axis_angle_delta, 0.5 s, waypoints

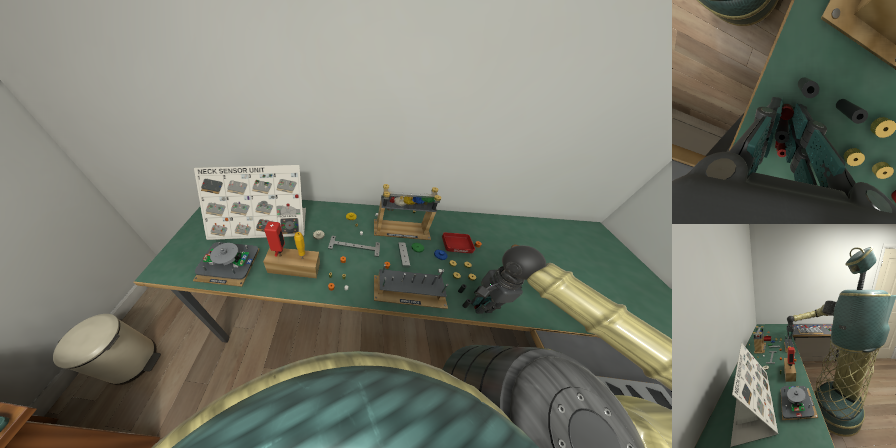R 241 -618 21, -1 0 -100, 94 -35 -1, 17. Base. Head -24 44. Camera 125 -35 724, 66 -30 -69, -41 -91 0

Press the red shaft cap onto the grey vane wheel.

position: 0.6 0.7 7.4; rotation: 0.25 0.18 0.95 0.5; gripper: 0.0
base: 0.0 0.0 0.0
